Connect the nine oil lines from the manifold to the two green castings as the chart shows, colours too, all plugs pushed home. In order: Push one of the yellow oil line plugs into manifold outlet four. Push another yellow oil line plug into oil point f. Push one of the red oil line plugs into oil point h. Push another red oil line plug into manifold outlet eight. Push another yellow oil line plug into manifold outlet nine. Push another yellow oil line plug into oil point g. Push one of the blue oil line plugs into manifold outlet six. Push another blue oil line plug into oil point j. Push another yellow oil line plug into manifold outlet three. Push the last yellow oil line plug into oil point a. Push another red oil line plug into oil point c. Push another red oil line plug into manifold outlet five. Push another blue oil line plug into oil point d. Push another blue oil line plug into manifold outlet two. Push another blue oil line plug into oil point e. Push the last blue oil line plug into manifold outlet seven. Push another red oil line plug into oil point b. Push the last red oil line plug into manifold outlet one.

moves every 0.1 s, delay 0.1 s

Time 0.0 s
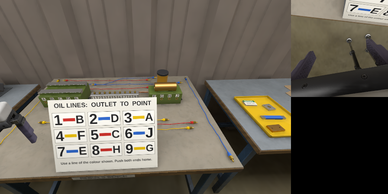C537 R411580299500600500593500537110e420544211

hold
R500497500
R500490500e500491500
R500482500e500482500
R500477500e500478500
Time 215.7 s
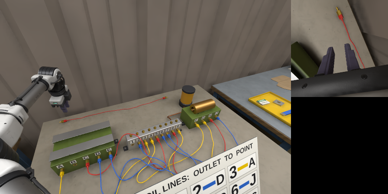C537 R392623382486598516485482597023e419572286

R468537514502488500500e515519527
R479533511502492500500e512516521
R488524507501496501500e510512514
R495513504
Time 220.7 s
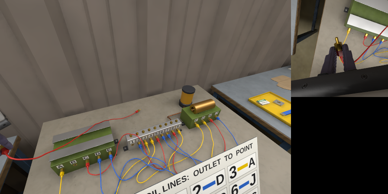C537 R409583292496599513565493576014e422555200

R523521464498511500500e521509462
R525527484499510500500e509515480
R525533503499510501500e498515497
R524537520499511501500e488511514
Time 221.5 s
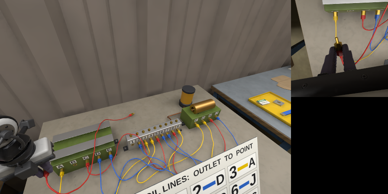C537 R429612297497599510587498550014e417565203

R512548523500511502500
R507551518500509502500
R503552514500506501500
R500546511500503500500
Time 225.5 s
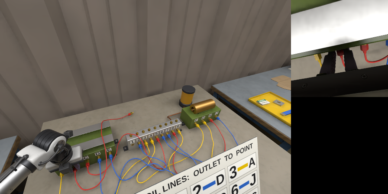C537 R429644313495599511593500537013e410583218

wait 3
R499500503
R498500505
R497500508500500500500
R496501509e498496506
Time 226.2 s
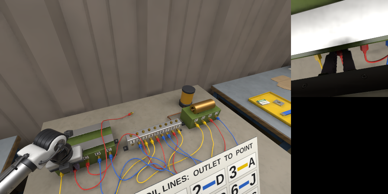C537 R429644313496599510593500537013e410583221

R497501508e499498501
R498501505
R499501502
R500501499
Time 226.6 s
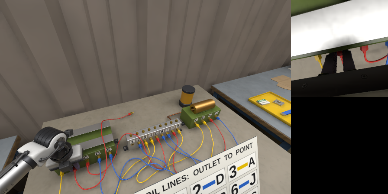C537 R429644313496600509593500537013e410582220

R501501499
hold
hold
R500500500500500500510
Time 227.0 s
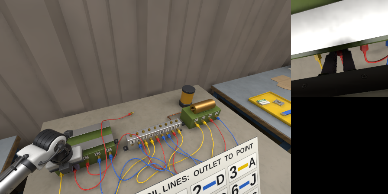C537 R430644313495599511593500537013e410582219

R500500501
hold
hold
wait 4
R501489499
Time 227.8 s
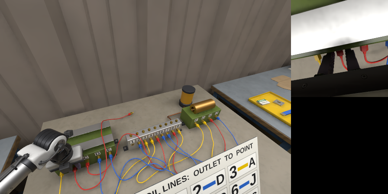C537 R430644313495599511593500537023e410582219

R502475498500501499500
R502462500499505499500
R503455504499510500500e499474507
R507457514499513500500e497473518
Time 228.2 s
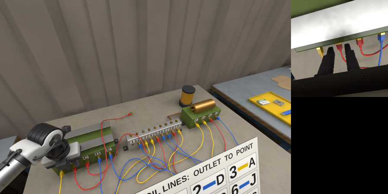C537 R431629313497599511596500529023e410575220

R512463524499514500500
R517474534498515500500
R522483542498516500500
R525489546499516499500
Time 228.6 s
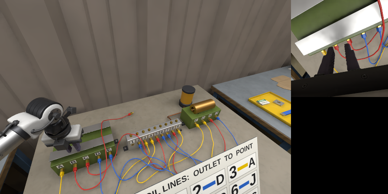C537 R436618325499600509599501510023e408568237

R525493546499516500500e502493555
R525496545499516500500e506493554
R525498546499516500500
R525499546499516500500
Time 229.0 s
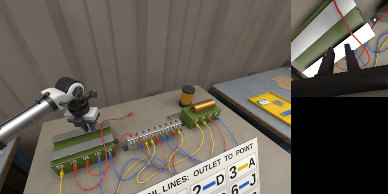C537 R447615345501600507599500486023e410566262

R525500546499516501500
R526501546499515501500e520497551
R526502546499515501500
R525504545500516501500
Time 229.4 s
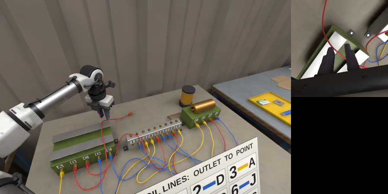C537 R459615365502600504593500463023e419566285

R524507545500516501500
R524510545499516501500e531505543
R524515544499516501500e533507540
R522522542500516501500e533510536
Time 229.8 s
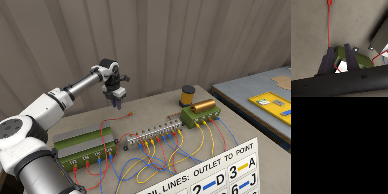C537 R470618384501600501581500441023e433569304

R520528539500516501500e534513533
R516534532500515501500
R512539525500514501500
R507534516500509501500
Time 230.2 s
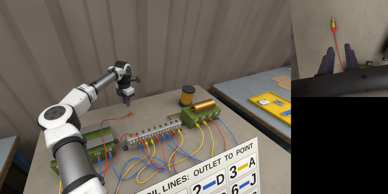C537 R478630400501600500565500424023e446575316

R503525508501504501500
R500513503
hold
R500501500500500500500
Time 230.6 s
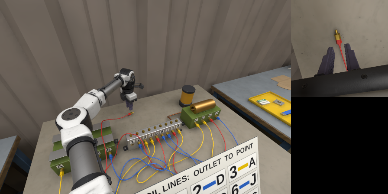C537 R480639403500600500560501420023e449579318

hold
hold
R499509501500500499500
R499518502501501499500e500508500
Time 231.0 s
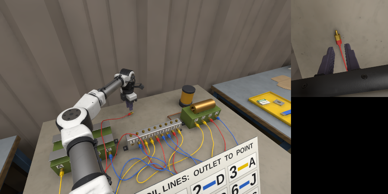C537 R480641403500600500560500420023e449580318

R499526502501501499500e500509500
R500528501501501499500
R500524501
R500514501
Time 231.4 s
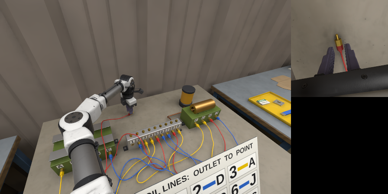C537 R480651404501600501559500419023e449585318

R500507499
hold
hold
R500500501500500500477
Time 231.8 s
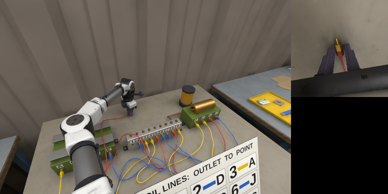C537 R480654404501600501559500419023e449586318

hold
hold
hold
hold
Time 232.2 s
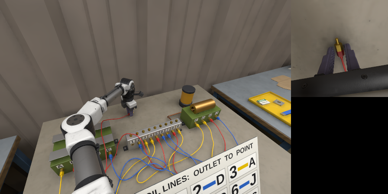C537 R480654404501600501559500419023e449586318

hold
hold
hold
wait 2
R500488500
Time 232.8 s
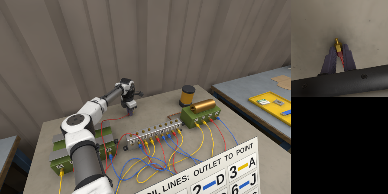C537 R480654404501600501559500419014e449586318

R500473500
R500459499500497500500
R501450499500494500500
R501446498500492500500e499469499
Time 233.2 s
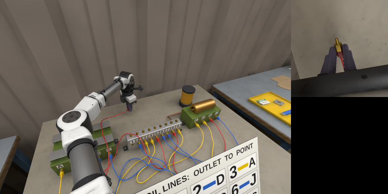C537 R480638404501600502563501422014e448579317

R501445496500491500500e499468498
R501445493499490500500e499472496
R502446491499490500500e499474495
R503447488500491500500e498472494
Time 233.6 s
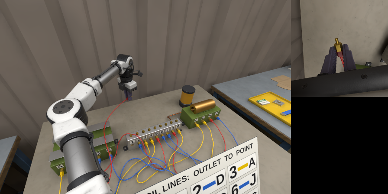C537 R480614401501600502573501432014e447566316

R503448485500491500500e497472492
R504449481499490499500e496473490
R505451478499490499500e496473489
R506453473500491500500
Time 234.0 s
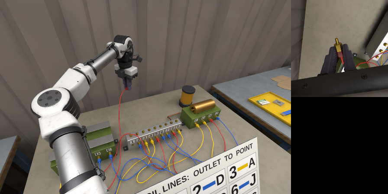C537 R482592393501600502582500443014e445554311

R508456469500491500500
R509460464499490500500
R510464460499490500500e489479479
R512469457499491500500e488479476
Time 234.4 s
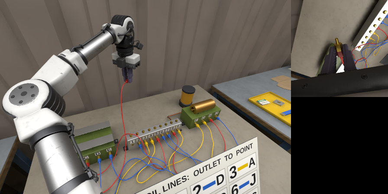C537 R486574377500600502590501456014e441545303

R513474454499491500500e487482476
R514479452499490499500e487485476
R514483450499490499500e487486474
R515487448499491500500e488487474
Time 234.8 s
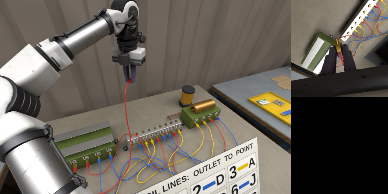C537 R492564357500600502595500469014e435537292

R516490448499491500500e489488474
R517494448499490499500e490489474
R517498448499490499500e491490474
R517503448499491499500e490499482
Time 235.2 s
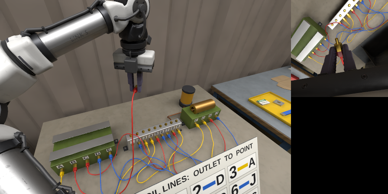C537 R498561334500600502599501483014e431532281

R516508448499491499500e489508489
R514518452499491499500
R511529459499490499500
R506540472499490499500
